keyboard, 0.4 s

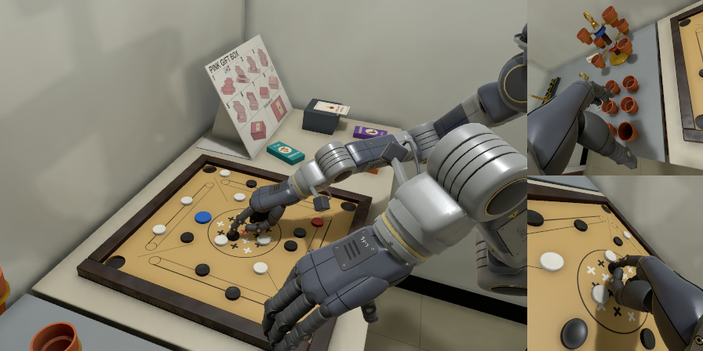R 21 597 681, -16 99 0, -99 -16 3, 0, tips 33 78 95, 29 111 121, 5 41 64, -10 37 59, -22 37 54. L 87 387 295, 0 100 0, 99 0 15, 96, tips 15 12 123, 21 -106 124, 4 -106 125, -13 -107 122, -28 -104 102. Base. Camera 614, 3 54 84, 100 -5 0

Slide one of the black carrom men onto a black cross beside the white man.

R> a4 r8 index -1 -1 1
